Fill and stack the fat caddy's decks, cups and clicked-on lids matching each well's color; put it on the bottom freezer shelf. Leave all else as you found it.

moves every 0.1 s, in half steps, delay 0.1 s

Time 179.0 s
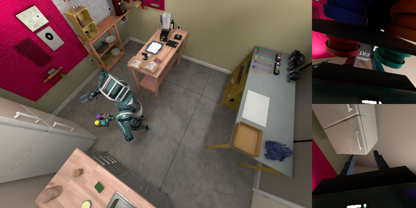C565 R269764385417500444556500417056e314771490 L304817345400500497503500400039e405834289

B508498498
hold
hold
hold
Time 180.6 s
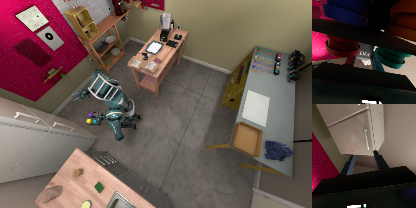C565 R240764393415500448552500415056e290771495 L273817351400500501499500400039e374834291

B563477488
B566476487
B568476487
B568475487
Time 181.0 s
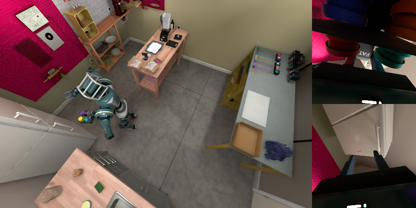C565 R211764401413500451549500413056e266771501 L243817358400500504496500400039e342834294

B567475487
B565476487
B563477487
B560478488
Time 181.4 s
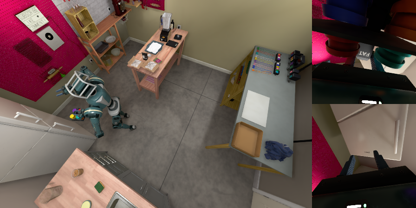C565 R182764411411500454546500411056e240771509 L211817367400500508492500400039e308834299

L503496500 B557479489
B551482490
B545484491
B538486492
